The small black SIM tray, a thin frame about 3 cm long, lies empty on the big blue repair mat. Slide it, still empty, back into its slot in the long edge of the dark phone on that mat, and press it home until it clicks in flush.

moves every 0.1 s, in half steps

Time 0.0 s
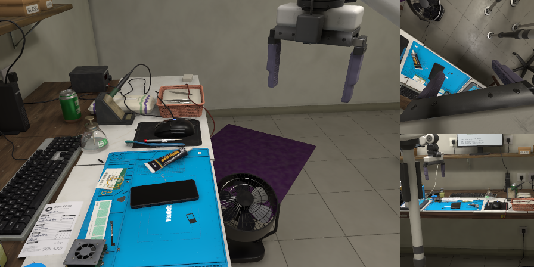C527 R543547373501600502581500441110e542508283

R500500500500500500460
R488508501503494505460
R472520502509486513460
R450536501515476521500
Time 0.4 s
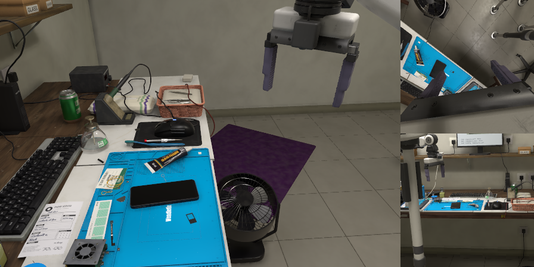C527 R539550373495600506584507446097e541509281

R431548502520466525461
R418558502523460523500
R411564502523456518500
R408568499519454509500
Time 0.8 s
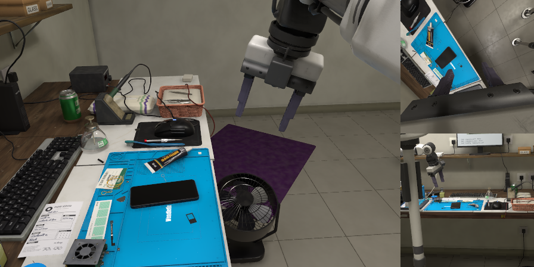C527 R522562374477596516593526475066e540513274

R410570498513452501500
R413572495506452491500
R417574497498454484500
R421578495488454476500
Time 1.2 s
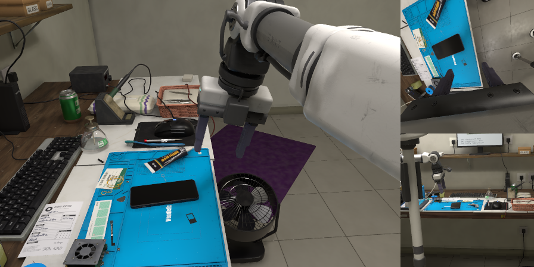C527 R507575373478597513598521504066e538521277

R428582495480452468500
R442576494474456467500
R458564496474464470500
R475544496477476477500
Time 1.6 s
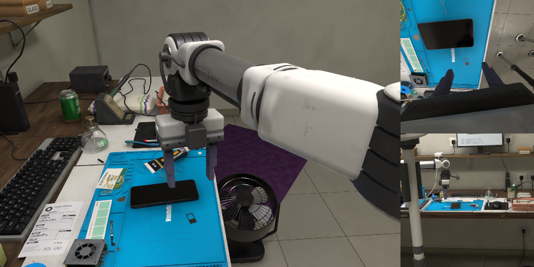C527 R494590372498600493595504532066e540530297

R488528496484486484500
R496512501493494493500
R498504501
hold
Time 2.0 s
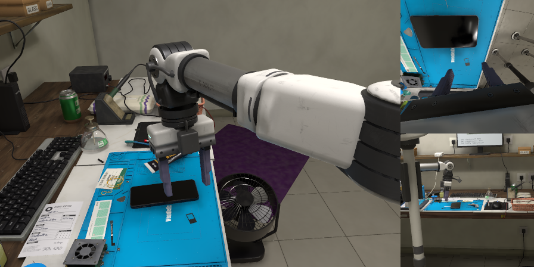C527 R492593372506599486592500538066e542533307

hold
R500512497494500499460
R502526496490502497500
R505546494485504493500
R506556491483504493500
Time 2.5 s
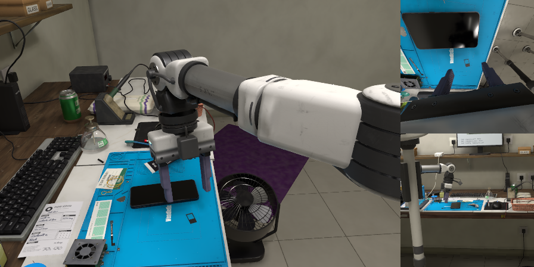C527 R492598371508598480593500537066e544535312

R506550491485502493500
R504530495490502497500
R502512496
hold
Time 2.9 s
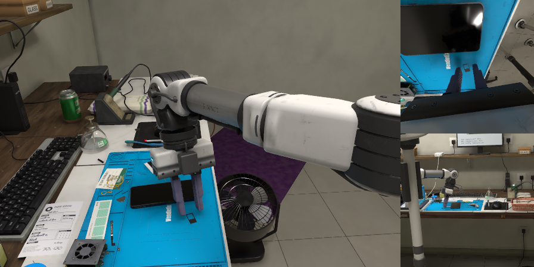C527 R493605369510596473593500536026e548540319

hold
hold
R499502498
R499506496
R501508492
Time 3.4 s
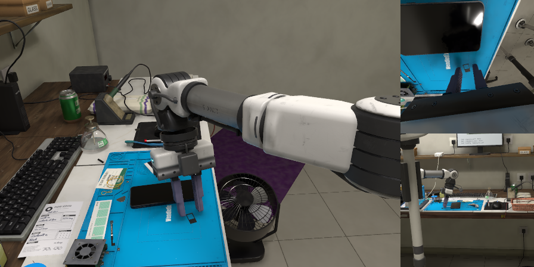C527 R493605369510596473593500535026e547540318

R501508492500502500500
R501508494
R502510496
R501510494
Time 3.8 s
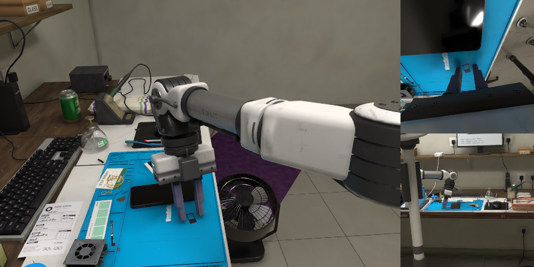C527 R493607368510596472594500535026e546541315

R500500500
hold
hold
hold
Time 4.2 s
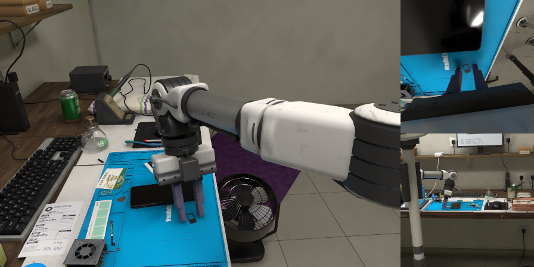C527 R493607368510596472594500535026e546541315

hold
hold
R500500500500500500485
hold
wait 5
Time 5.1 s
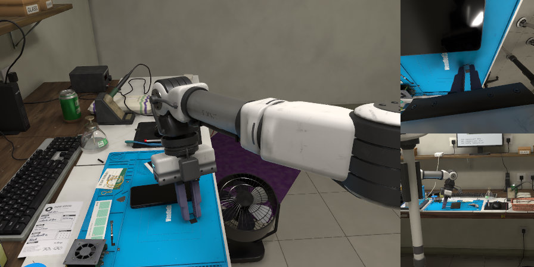C527 R493607368510596472594500535013e546541315

hold
R496498501501486504497
R493494500503468510500
R488490501505450514500
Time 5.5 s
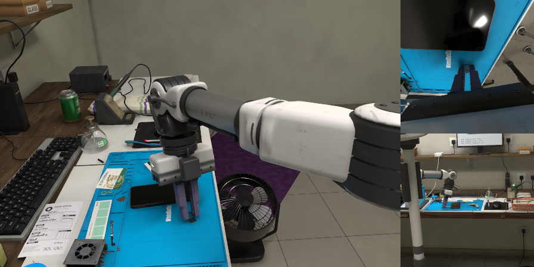C527 R493607368510596474590503544013e545540314

R487488502507438517500
R483488504508428519500
R481488501508422519500
R478490501509418516500
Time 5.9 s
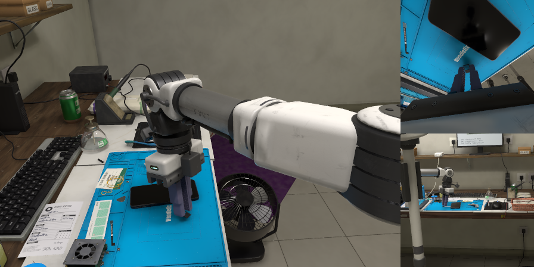C527 R489604368507599486552509585013e543539308

R477492502509418516500
R476494500509416513500
R477496502511416509500
R476498500512416506500
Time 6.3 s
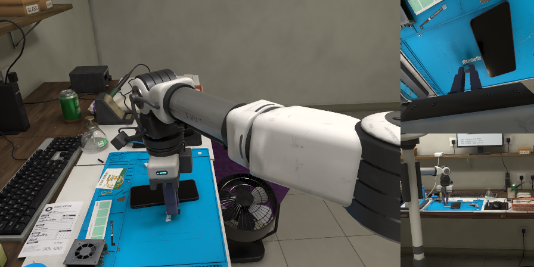C527 R484603369504600497495503600013e541538302

R477500502512418504500
R477500502512416504500
R477500502513416501500
R477500502513416498500
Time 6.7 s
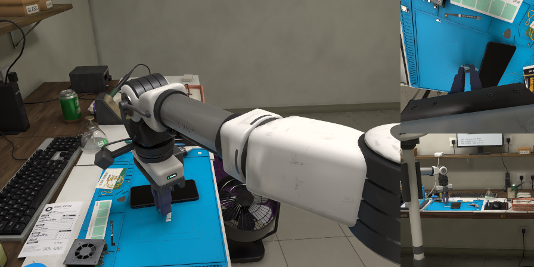C527 R479603369501600508441494580013e539538298

R475502503517418496500
R476504505515418494500
R475504503516418491500
R477504506516418488500
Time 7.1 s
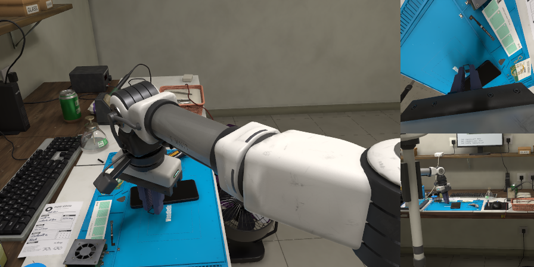C527 R475604370498598518409491541013e539540294

R476504505517420486500
R482504506515432487500
R486504508512448489500
R492502506508468494500
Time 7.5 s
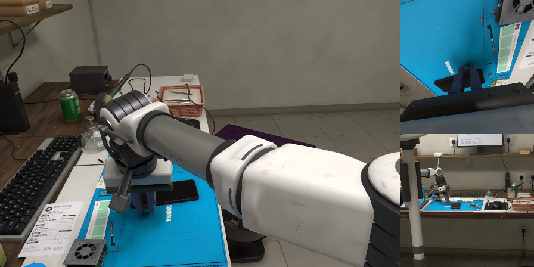C527 R471605371496596528401499490013e538542292

R495502503505482497500
R497500500502492499500
R500500500
hold
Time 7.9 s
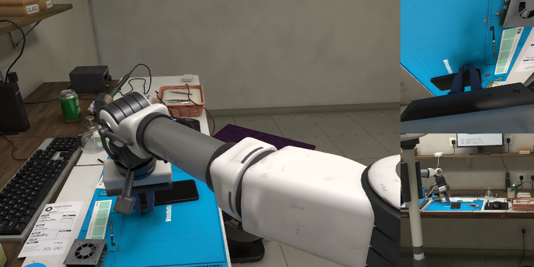C527 R471605371495596529401500484013e538542291

hold
hold
R498502501
R497506502500498500500
R497510502
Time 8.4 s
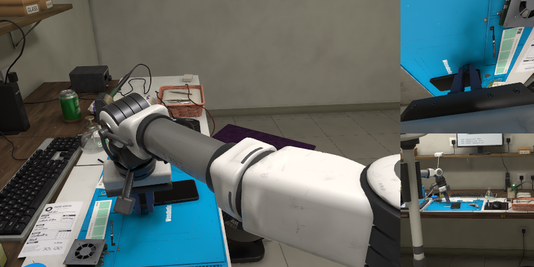C527 R470605372495596529401500484013e538542292

R498512501
R498512501
R500510500
R500508500
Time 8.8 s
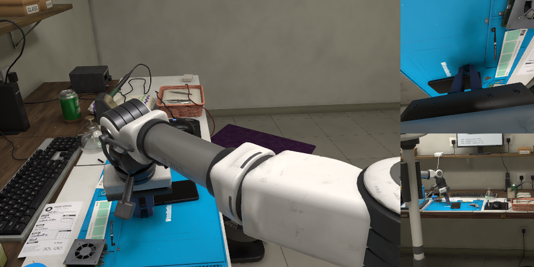C527 R470607372495596529401500483013e539543293

R500506500
R500500500
hold
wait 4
R500498500500498500500
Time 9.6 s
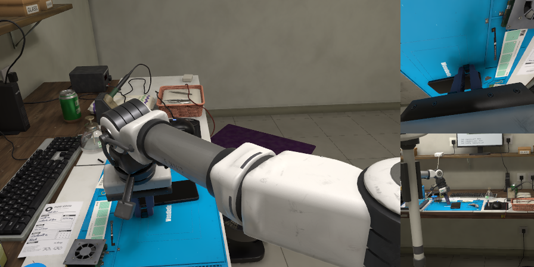C527 R470607372495596529401500483013e539543292

R502496499
R501496502500498500500
R498498504
R497500507
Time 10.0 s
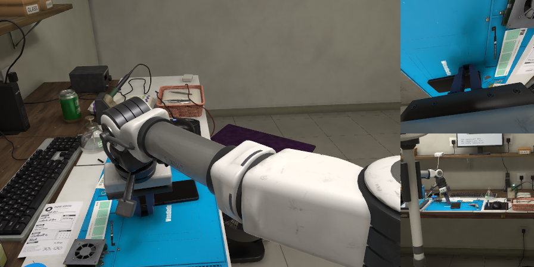C527 R470607372494596529402500482013e539543293

R499500506
R501500504
R501498504
hold
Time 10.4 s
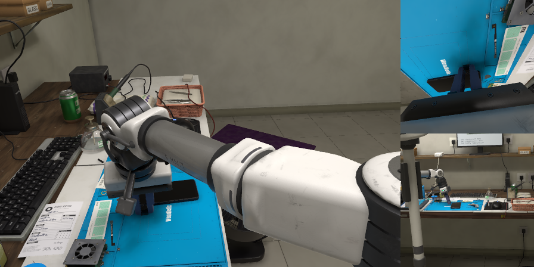C527 R470607373494596529402500482013e539543294

R500498503
R500498503
R498498504
R498500504
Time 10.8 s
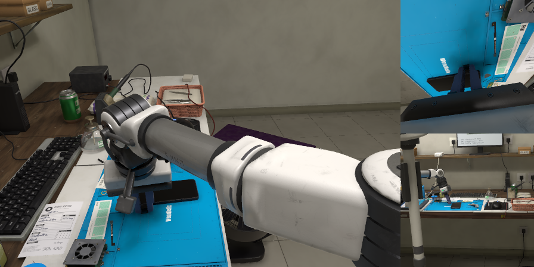C527 R470606373494596529402500482013e539543295

R499502506
hold
R499502506
R500502503
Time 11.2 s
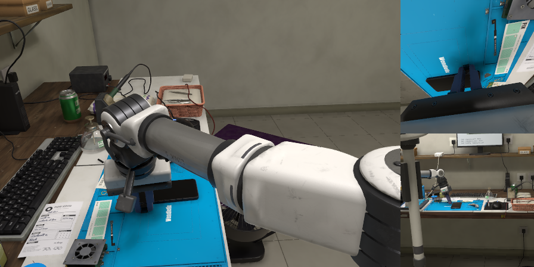C527 R470607374494596529402500482013e539543296

hold
hold
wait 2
R499500498502506499500
R498498497502512499500
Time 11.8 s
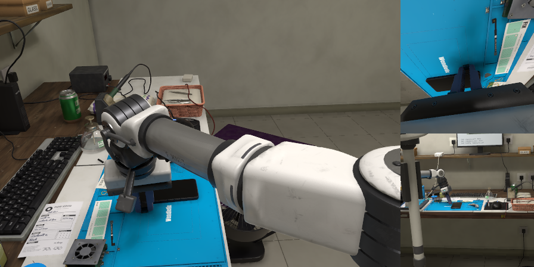C527 R470607374494596529402500482013e539543296

R499498498500510500500
hold
R498500501
R498500501
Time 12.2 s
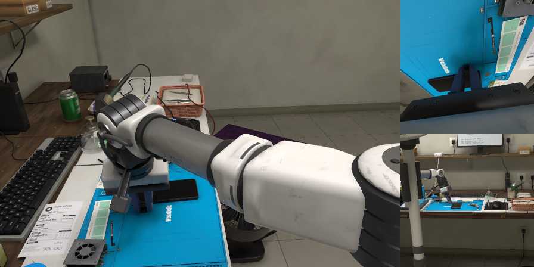C527 R469606374496596529401500488013e540543298

R500500503
R500500503
R500500503
hold
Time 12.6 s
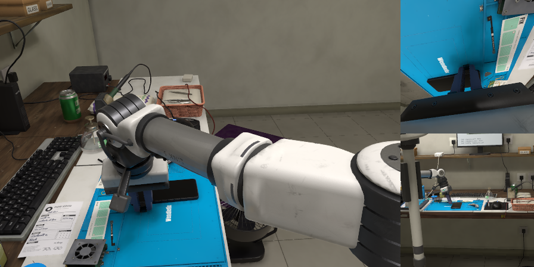C527 R469606375496596529401500488013e540543299

R500500503
hold
R500498503
hold
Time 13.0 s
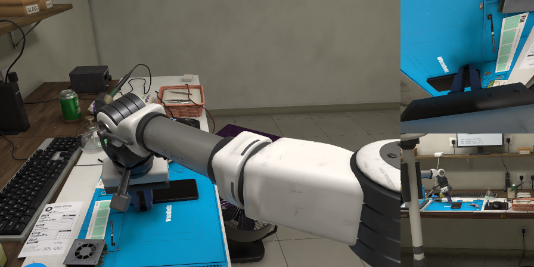C527 R469606375496596529401500488013e540543299

R500500503
R499502506
hold
hold
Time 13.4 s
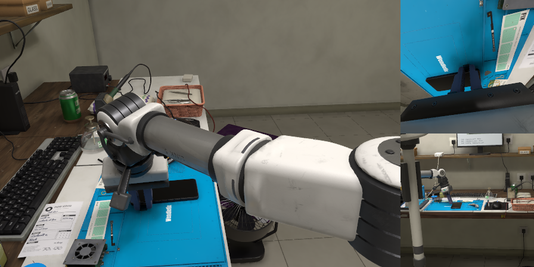C527 R469606376496596529401500488013e541543301

hold
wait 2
R500500503
R498500504
R499500506
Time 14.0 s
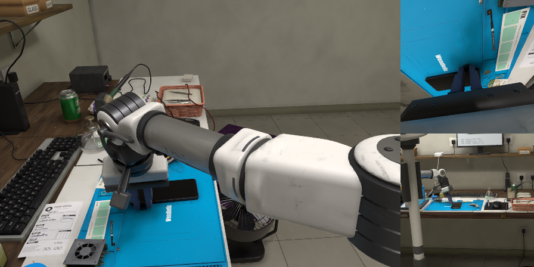C527 R469606376496596529401500488013e541543302

R498502504499500498518
R500500503
R500500503500500500500
hold
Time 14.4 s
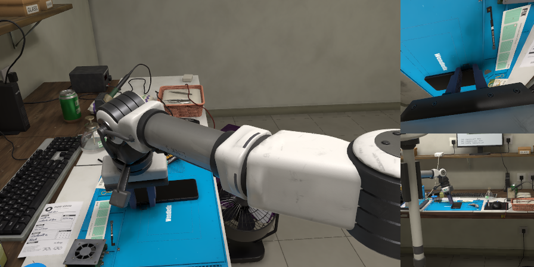C527 R469606377497596529401500488030e542543304

hold
hold
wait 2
R500496500497512507540
R499490498494526516540
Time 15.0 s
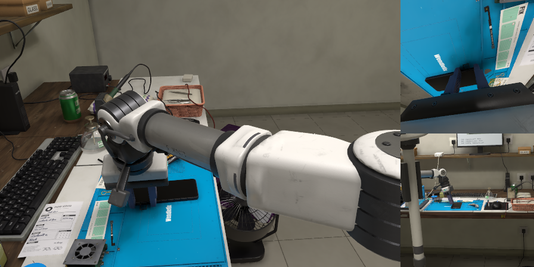C527 R469606377495596528400497493031e541543304

R497482500490540524540
R497480500486550529540
R497476502483560532540
R497474502480566534540
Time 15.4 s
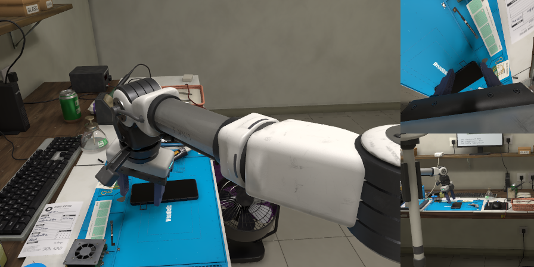C527 R468602377485596522407478531068e540539299

R497476510477568533533
R498482514474568533500
R498496518473566531500
R496508518470566531500
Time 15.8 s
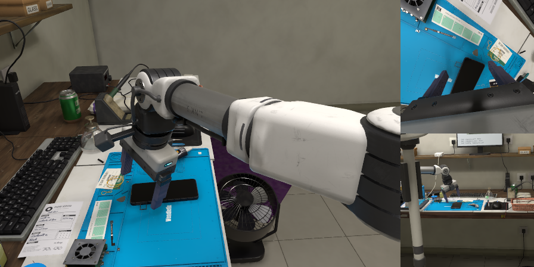C527 R467599379473595516435470569094e540535300

R497518517466566529500
R498520514465562527500
R497518510469552522500
R497514507477540516500
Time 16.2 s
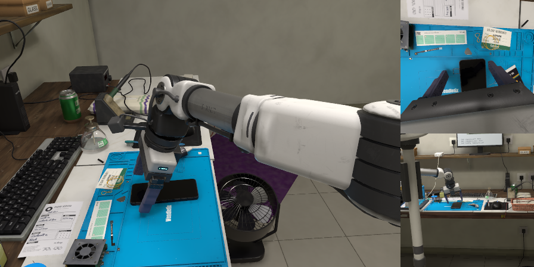C527 R467603382459591508479483596094e541535304

R498510504485526510500
R498504501492514506500
R500502500496506501500
hold
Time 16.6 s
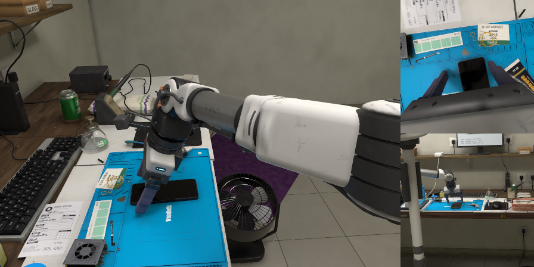C527 R467604383457590507490488599094e541535305

R500500500500500500500
hold
R500500500
R500504500
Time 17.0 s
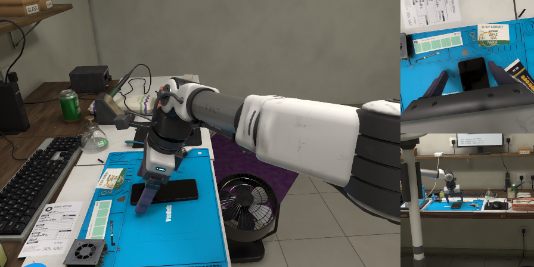C527 R467604383457590507490488599094e541535305

R500506500
R500508500
R500508500
R500510500
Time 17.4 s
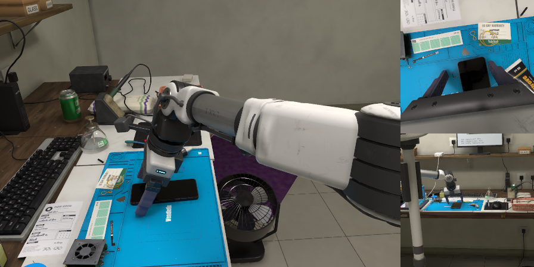C527 R467605383457590507490488599094e541536305

R500510500
R500500500
hold
hold
hold
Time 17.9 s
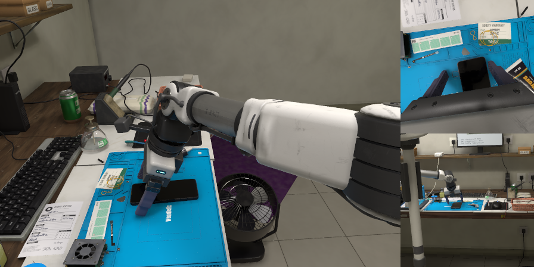C527 R467605383457590507490488599094e542536305

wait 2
R500500503
R497500507
R498500511
R499500513
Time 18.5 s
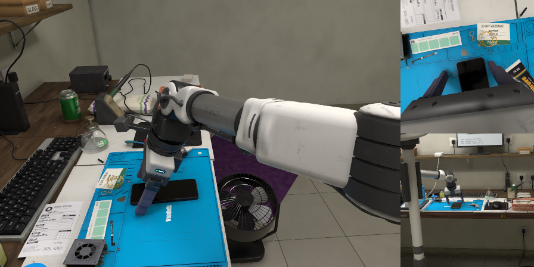C527 R466605384457590506489488599094e542537306

R499500513
R498500511
R498498511
R498498511
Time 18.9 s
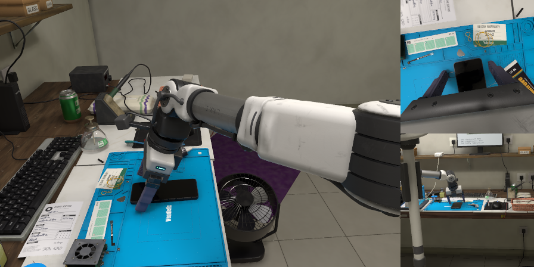C527 R466605386457590506490488599094e543538310

R499500508
R497502507
hold
R501500504
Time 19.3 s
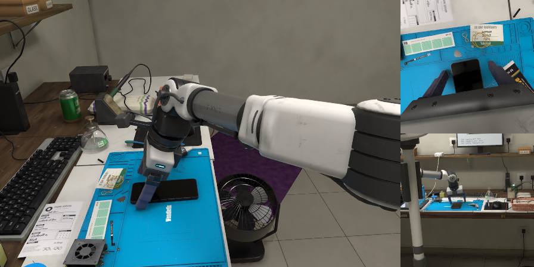C527 R466605388457590507490488599094e544538312

hold
R500500500
hold
R499500498500502500500
R500500497500504500500
hold
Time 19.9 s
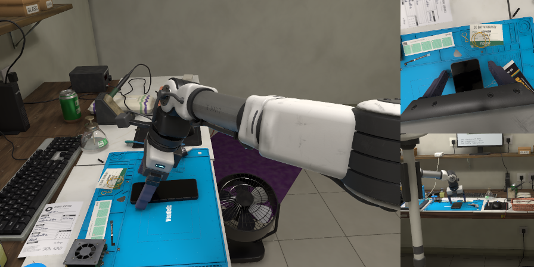C527 R466605388457590507491488599094e544538311

R498502501500502500500
R501502504
R501502504
R501500504
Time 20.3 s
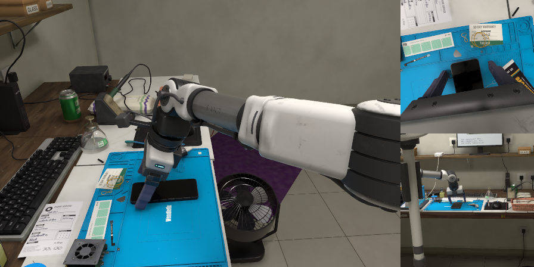C527 R466605388457590507492488599094e544538311

R500500507
R499500506
R499500506
hold
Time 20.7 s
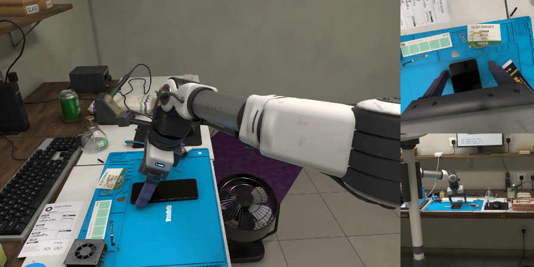C527 R466605389457590507492488599094e545539313

hold
hold
R500500503
R499500506
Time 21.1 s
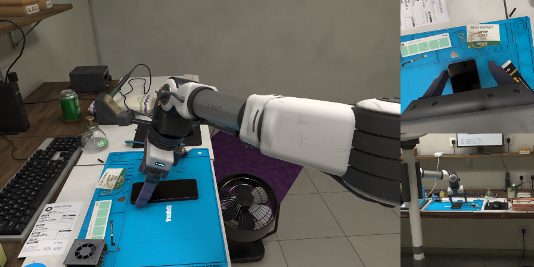C527 R466605390457590508492488599094e545539314

R500500507
R499500506
R501500504
R500500503
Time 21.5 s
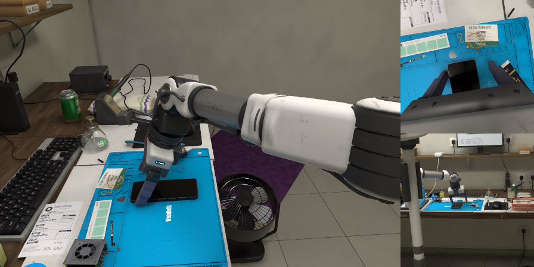C527 R466605391457590507492488599094e546539315

R500498503
R500498503
hold
R500498503
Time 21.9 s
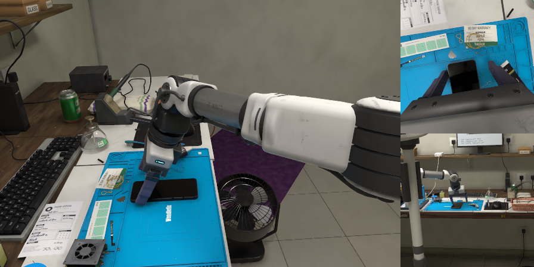C527 R466605391457590507492488599094e546539316

hold
hold
hold
R503484493503500498500
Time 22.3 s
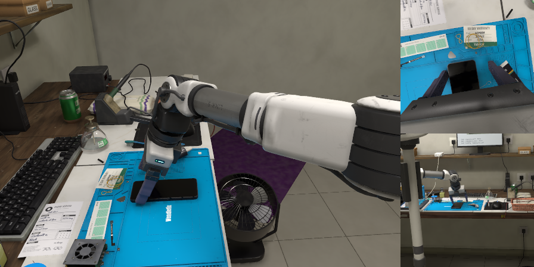C527 R466604391457590508492488599094e546539316

R503464483509502496500
R501438467519504492500
R503428459522506489500
R502440462519504492500
